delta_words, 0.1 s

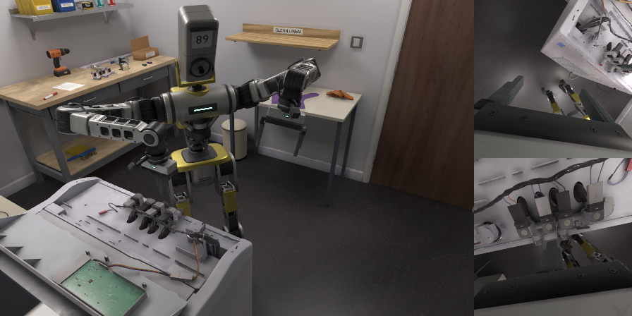R -254 630 843, 0 100 0, -86 0 51, 0. L 116 488 872, -23 96 -17, -96 -20 20, 110. Base. Camera 726, -1 52 86, 100 2 0

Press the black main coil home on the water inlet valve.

R down 11 tipaway 0 open 1 L right 0 B500500500
